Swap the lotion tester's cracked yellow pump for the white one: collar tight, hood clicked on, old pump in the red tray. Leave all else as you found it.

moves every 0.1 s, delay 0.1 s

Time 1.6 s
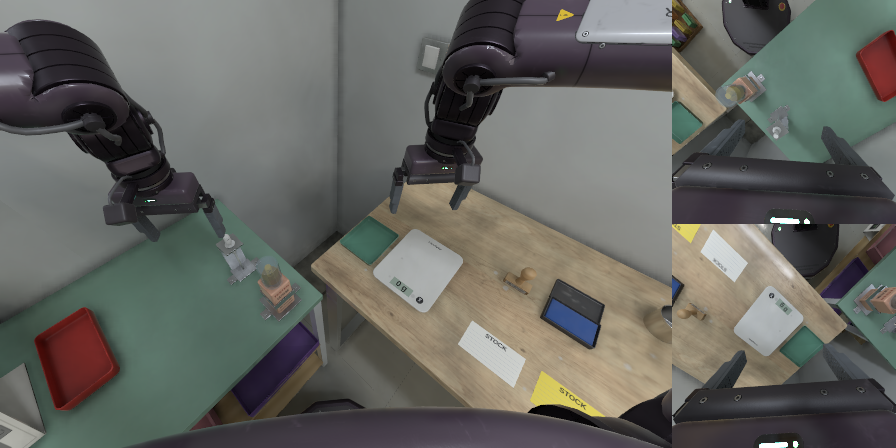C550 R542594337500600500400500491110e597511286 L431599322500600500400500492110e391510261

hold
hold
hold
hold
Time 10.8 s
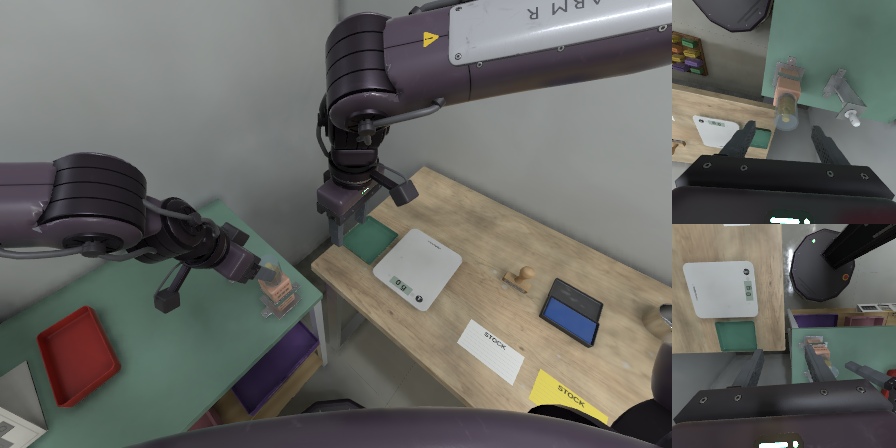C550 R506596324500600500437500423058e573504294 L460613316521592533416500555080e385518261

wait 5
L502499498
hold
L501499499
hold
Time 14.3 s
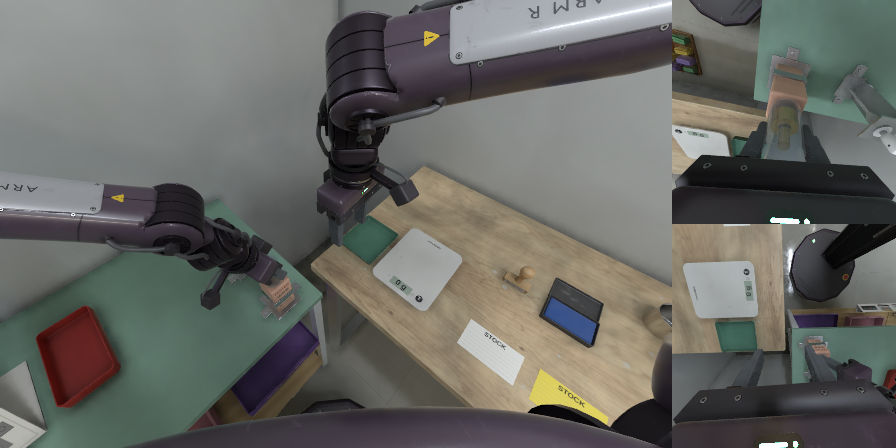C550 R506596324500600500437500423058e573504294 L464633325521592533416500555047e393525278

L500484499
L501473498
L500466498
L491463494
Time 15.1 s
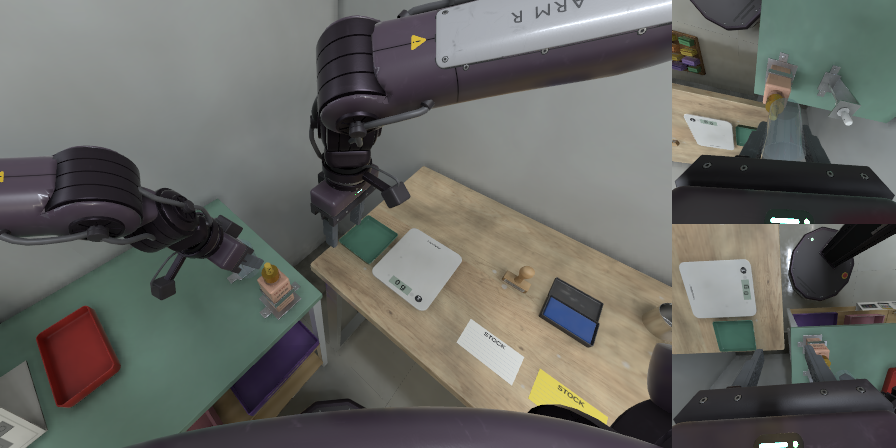C550 R502597324500600500435500424058e570504296 L453615320521592533416500555047e383520260

R456516498500508500500e459509512 L461525483e474538464
R454517498500508500500 L464530483
R455516498501509500500 L468532484
R456516498501509501500 L471535484
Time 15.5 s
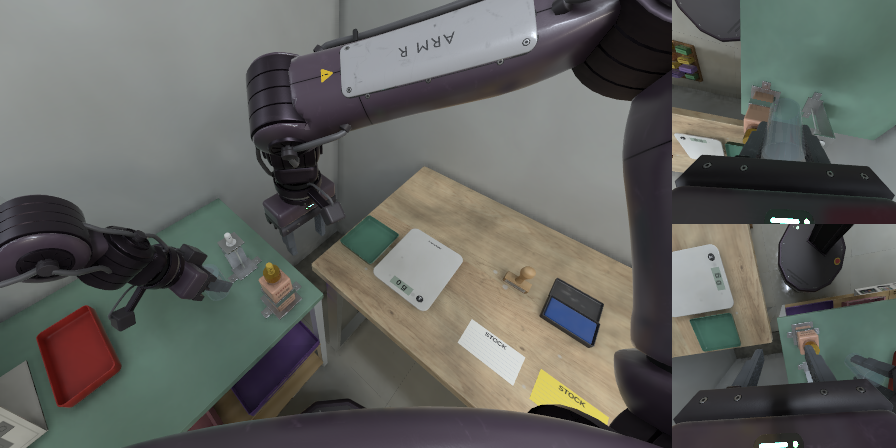C550 R483604323501600500426500433058e554509300 L437627313522592533416501555047e373537242

R458517497500508501500 L473536485
R465519497500507501500e462518501 L474538487
R475521498501505501500e472519502 L475539487
R488519499e485520505 L478537488
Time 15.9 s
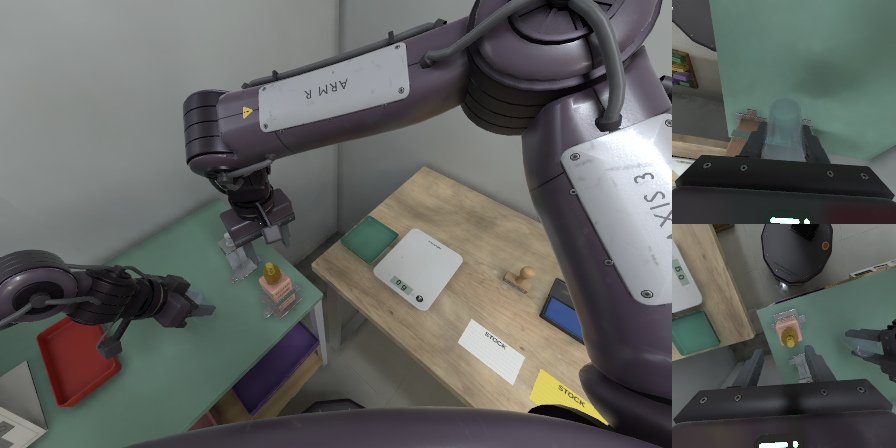C550 R466613323500600500418500442058e536517302 L425644307522592532416501555047e370555227

R497514499500501501500e494516506 L483534491e501507491
R501507500e497509503 L489529494e499492507
Re497503500 L494524496e497480520
L497518497e497473530
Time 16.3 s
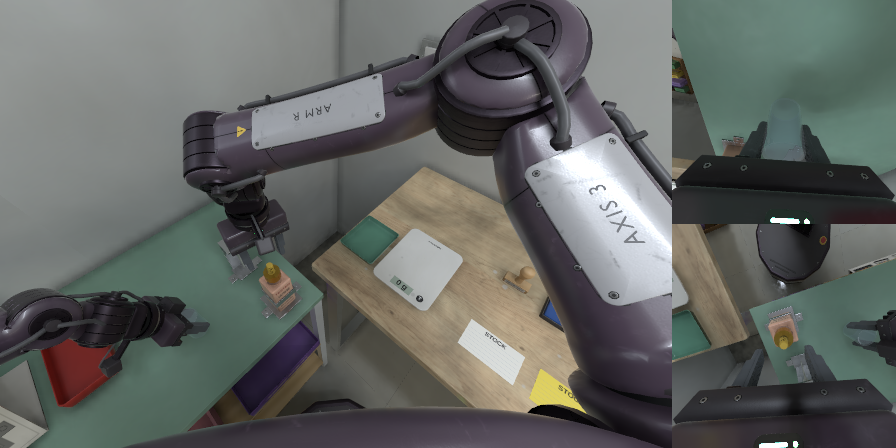C550 R463618323500600500417500444058e533523304 L418659304521592532416500555047e371559223

L499512498e500472533
L501505499e501483522
Le500494508
hold
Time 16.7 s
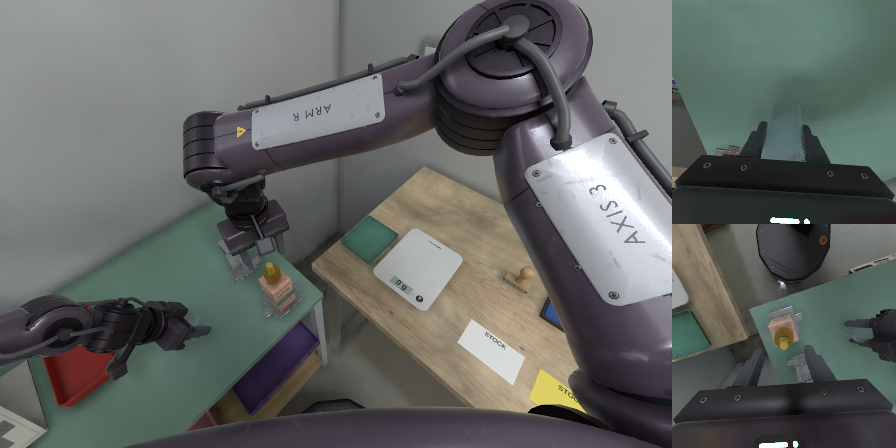C550 R463618323499600500418500443058e533523304 L417663304521592533416500555047e370550233

hold
hold
hold
R501510499 L501501498500500500528
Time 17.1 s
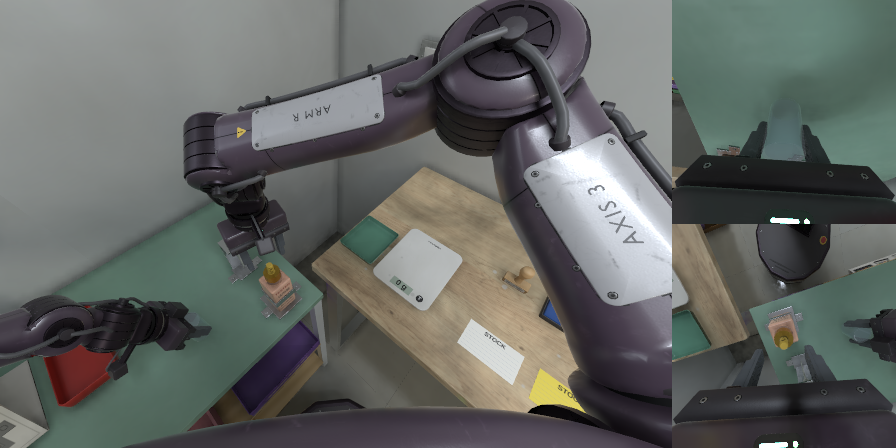C550 R463618323499600500418500443058e533523304 L417664304521592533416500555047e370550234

R501522500500500500492
R501528501e495524507
R502529500e496528508
R502524499
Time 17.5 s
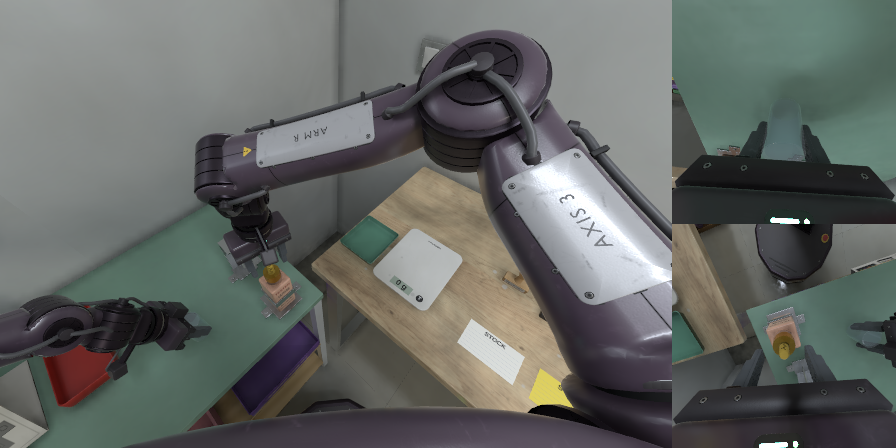C550 R463628323500600500418500443058e532529306 L417664304521592533416500555050e370550233

R502517499
R501512499
R501509498
Re497508501
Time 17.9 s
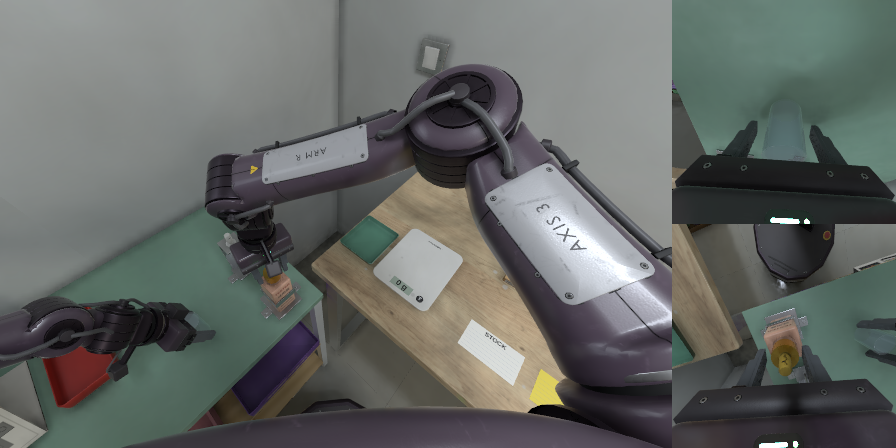C550 R463636323500600500418499443050e531535307 L417664303521592533416500555075e370551233

R502501499
L500499499
R501499499500500500460
R501499499500500500460
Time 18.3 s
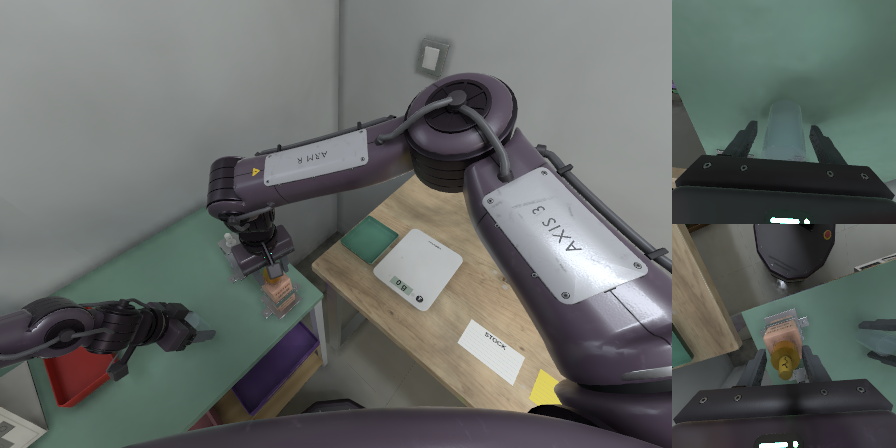C550 R464637323500600500418500443050e531537308 L417664303521592533416500555075e370550233

R501499499501500500460
R501499499501500500460
R502499499500500500464
hold
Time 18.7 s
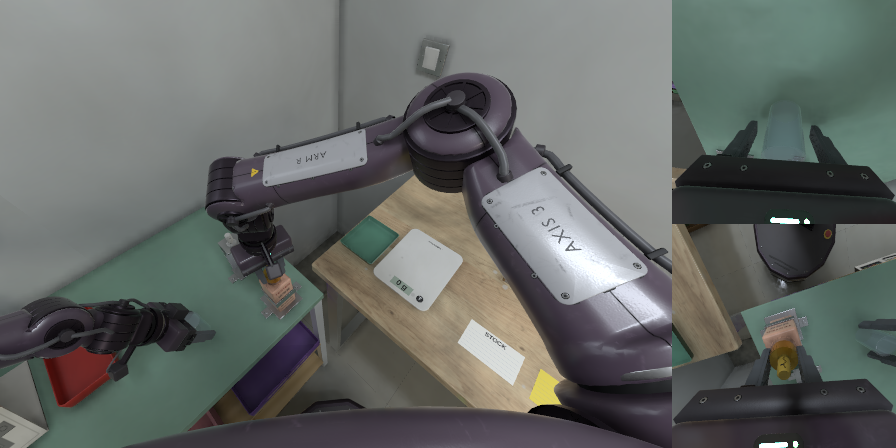C550 R463637323500600500418500443035e531537308 L417664303522592533416500555075e370550233

hold
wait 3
L500498498
hold
hold
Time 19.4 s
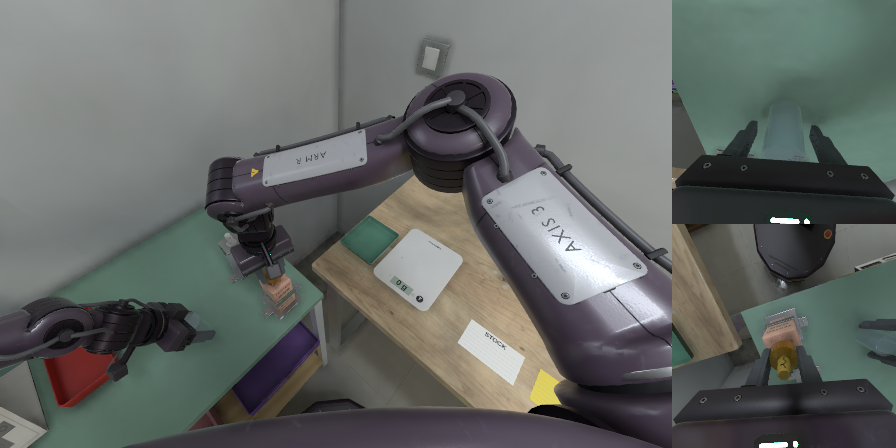C550 R463637323500600500418500443035e531537308 L417664303522592533416500555075e370551233

L501498499
hold
R502499499500498500500 L500497498
R502499499500489500500 L498493497
R502499499500480500500 L499489495500501500500e503540456
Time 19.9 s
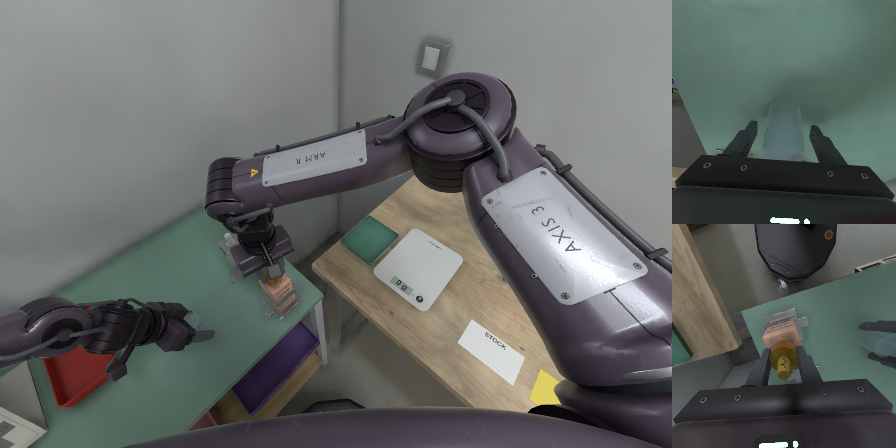C550 R463637323500600500420500441035e531537308 L417664303521592533416500555075e370551231

R502499499500477500500 L500487493500502499500
R502499499500476500500 L499487492500502499500
R502499499500471500500 L498482493500503500500
R502499499500458500500e491487493 L496468490500505499500e512524471
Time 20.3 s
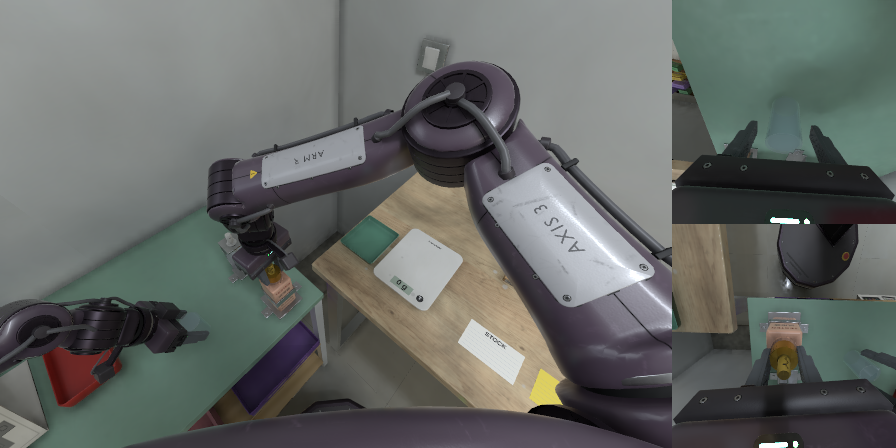C550 R463637323500600500446500416035e530535307 L416658301524592532418501557075e373566215

R503499500500447500500 L495456487500507498465e516529471
R503499500500442500500e494495496 L500451492501512496500
R503499500500441500500e497501499 L506452500501518494500
R503499500500442500500e497500499 L511457504502524491500
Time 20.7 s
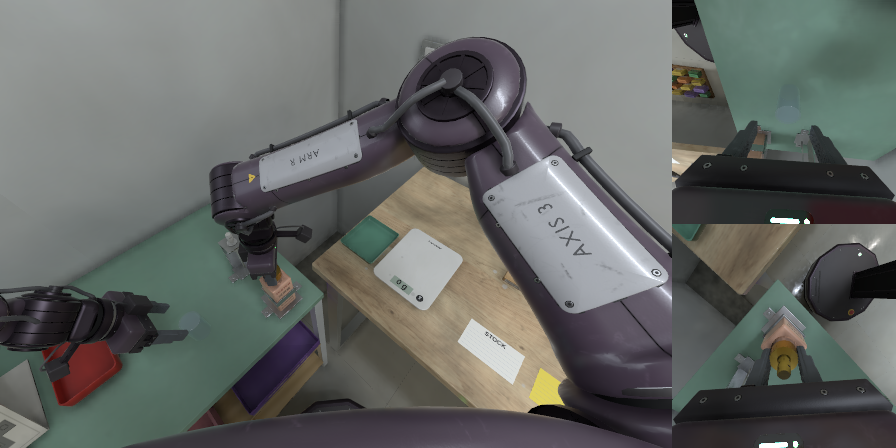C550 R463636323500600500523500403035e528530306 L415639298532590530427504569075e378575205

R503499500500442500500e497501499 L512463504504528489500
R502499500500442500500e498503500 L511471503507528487500
R502499500500442500500e498503500 L510479503508527487500
R502499501500442500500e498503500 L509487503508523488500
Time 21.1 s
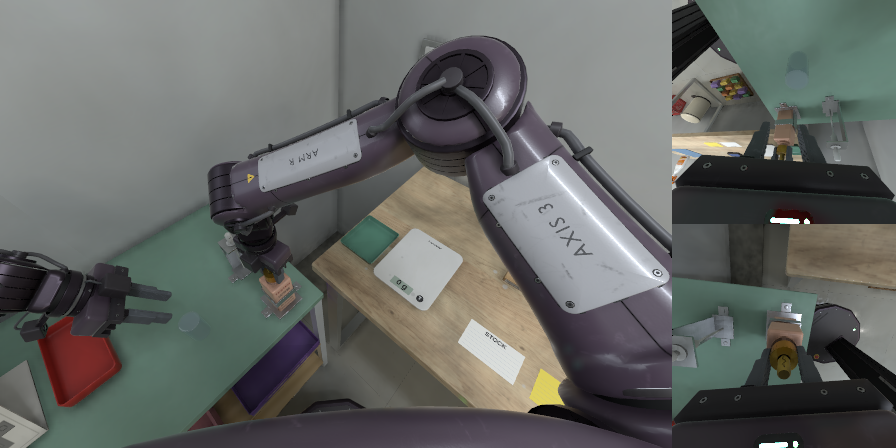C550 R463636323500600500591500458035e528530305 L419625299557580518462506592040e374570212

R502499501500441500500e498503500 L507494502507518490500
R502499501500441500500e498502500 L505498500505513492500
R502499501500442500500e497501499 L504499500504508495500
R502499501500442500500e497501499
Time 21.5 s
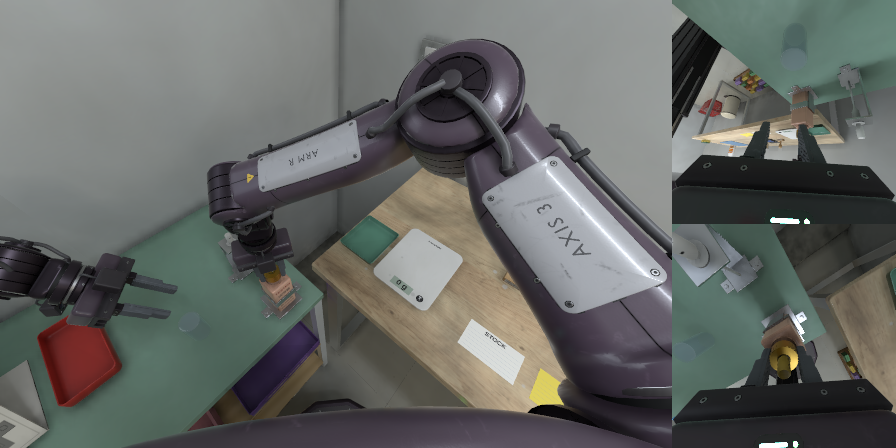C550 R464636323501600500590500545035e528530305 L421623300571570509487501599040e372562219

R502499501500442500500e497501499
R501499500500442500500e498501499
R501499500500442500500e498501499
R501499500500441500500e498502500
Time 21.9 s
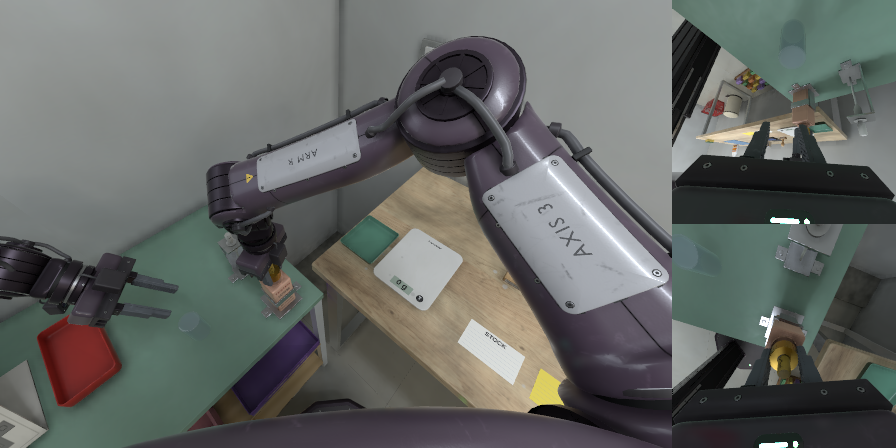C550 R464636323501600500521499598035e528530305 L421622300571570509488500599040e371562220

R501499500500441500500e498502500
R501499500500442500500e498502500
R501499500500442500500e497499498
R501499500500441500500e496497497
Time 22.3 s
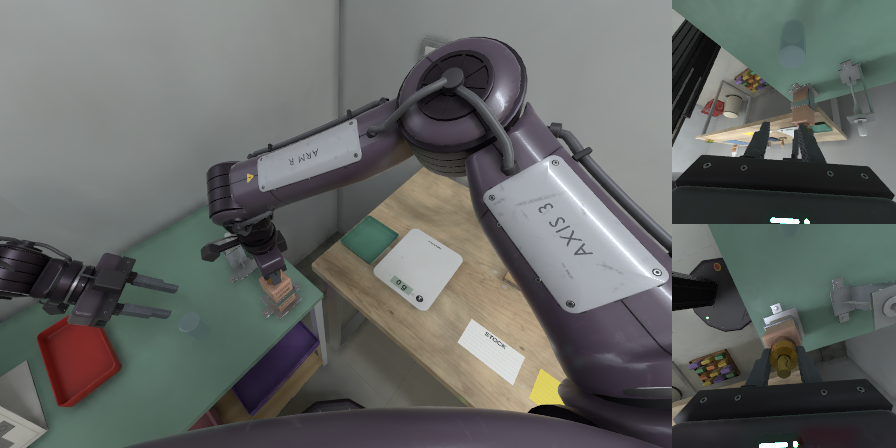C550 R464636323500600501437500578035e528530305 L421623300571570509488500599040e371562220

R501499499500449500512
R502499499500471500500
hold
hold
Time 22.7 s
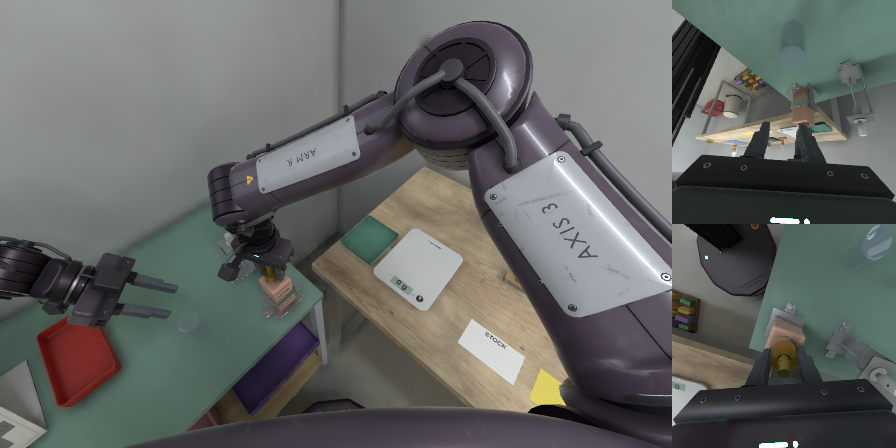C550 R464636323500600500404500529035e527527303 L421622300571570509488500599040e371562220

hold
hold
R501499499500507500500
R500499499500530500500
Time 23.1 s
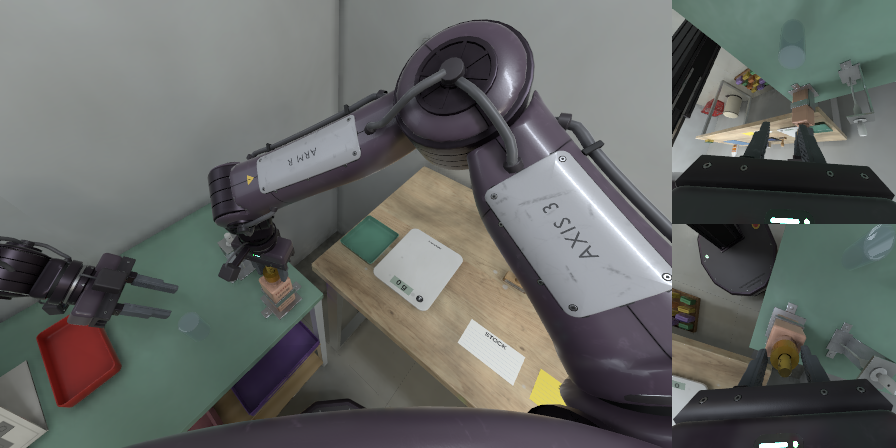C550 R464636323500600501405500530047e527527303 L421622300571570509488500599040e371562219

R500500499500550500500
R501500499500557500500
R502499498500558500500
R502499498500558500500
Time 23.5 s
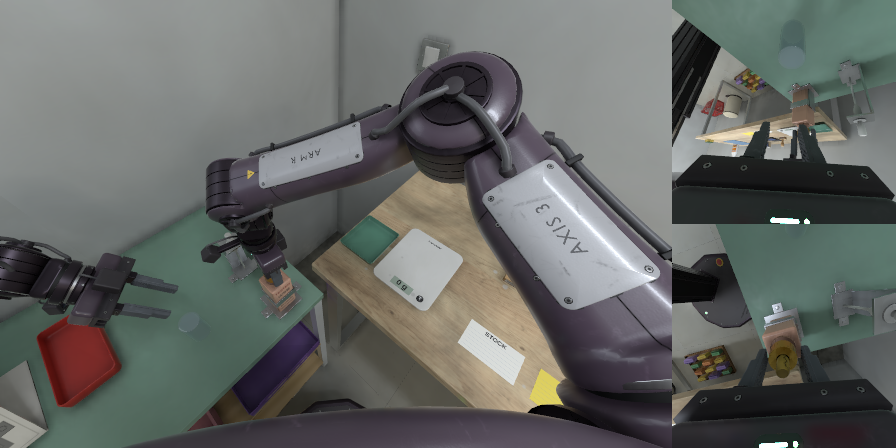C550 R463636323501600500450500587047e529533306 L421622300571570509488500599040e371562219

R501500499500558500500
R501500499500558500500
R502499499501559500500e502513503
R501499498501559500500e500507501
